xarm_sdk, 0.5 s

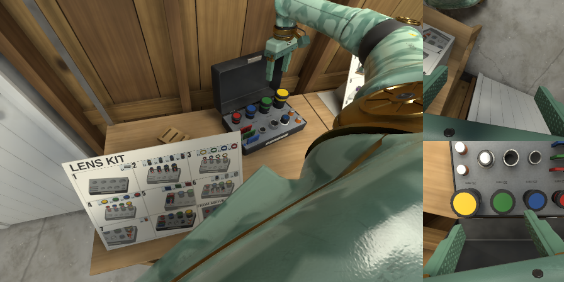R 379 -623 1023, -14 1 -99, 6 100 0, 75. L 363 268 1127, 0 1 -100, 30 95 1, 110. Base. Head -42 55. Camera 94 -48 1444, 43 -38 -82, -67 -74 0
right.set_servo_cartesian([379.0, -623.1, 1022.9, -179.9, -8.3, 176.4])
right.set_gripper_position(577)
left.set_servo_cartesian([362.5, 267.5, 1127.1, 179.6, -0.4, 162.7])
left.set_gripper_position(850)
base.move(0.0, 0.0, 0.0)
head.move(-42.0, 55.0)

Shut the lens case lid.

right.set_servo_cartesian([461.5, -601.2, 1099.9, -179.7, -0.1, 165.0])
right.set_gripper_position(631)
left.set_servo_cartesian([362.7, 267.6, 1127.1, 179.7, -0.4, 162.7])
base.move(0.1, 0.2, 0.0)
head.move(-41.9, 54.9)
